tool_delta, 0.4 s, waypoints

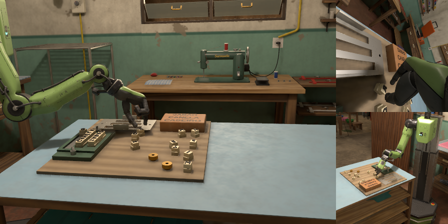R -111 349 1099, 27 87 -42, 83 1 55, 13, tips 15 28 124, 15 67 126, 6 43 74, -10 40 66. Base. Camera 407, -1 27 96, 100 3 0

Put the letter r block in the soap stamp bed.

R504500505491486489502t500498500i500501500m500500500r500500500 B500500500
